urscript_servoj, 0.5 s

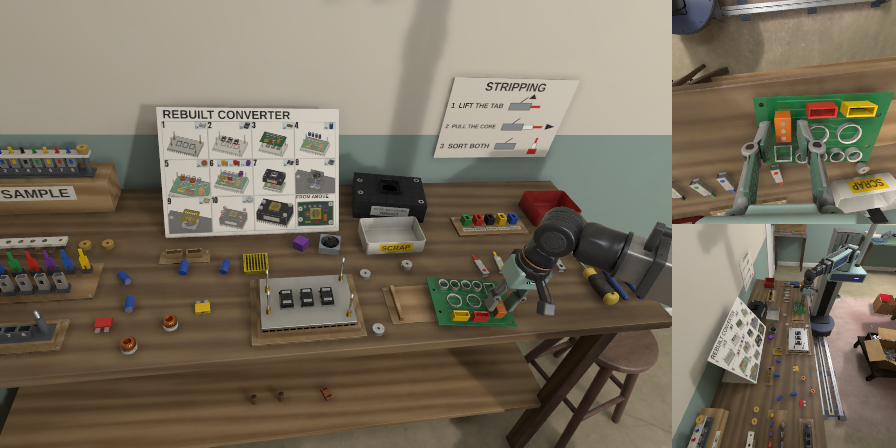R joints 46 85 39 20 -1 -77 48, 432 -394 38, 9 -11 -99, 99 -5 9, 33. Torso joints 660. Base. Camera 945 155 753, -18 -74 -64, -98 16 9
servoj([0.7945, 1.4814, 0.039, 0.020, -0.0148, -1.3413, 0.8310])
rq_move(168)
set_torso([0.660])
set_base([0.000, 0.000, 0.0000])

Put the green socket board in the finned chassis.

servoj([0.7936, 1.4629, 0.039, 0.020, -0.0164, -1.3234, 0.8413])
rq_move(255)
